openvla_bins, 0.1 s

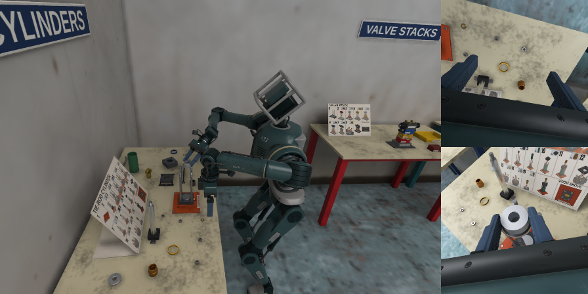R -166 76 1294, -56 76 -33, -77 -33 54, 42. L -46 223 987, -5 87 48, 10 49 -87, 110. Base. Camera 967, 5 -87 -48

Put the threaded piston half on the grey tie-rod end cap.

126 132 127 128 128 128 89 128 128 128 128 128 128 255 128 128 128
